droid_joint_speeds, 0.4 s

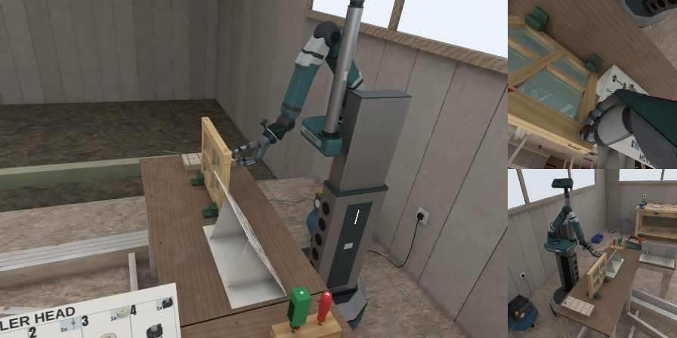R joints -99 33 132 -36 -163, -5 543 301, 2 100 -4, -23 -4 -97, 8, tips 14 35 126, 22 60 126, 4 57 125. Torso joints 770. Base. Camera -1162 945 929, 81 -34 -49, -34 -94 9

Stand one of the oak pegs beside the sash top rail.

[-0.01, 0.01, 0.14, -0.22, -0.08, 0.73, 0.002, -0.020, -0.002, 0.000, 0.017, -0.002, 0.000, 0.021, 0.000, 0.000, 0.000, 0.000, 0.000]
